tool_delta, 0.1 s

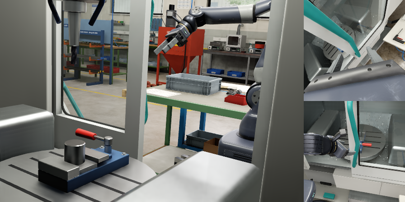R 42 84 1410, -66 65 -37, -36 16 92, 75. Camera 448, 1 20 98, 100 -6 0

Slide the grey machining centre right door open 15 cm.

R505502520508511488500
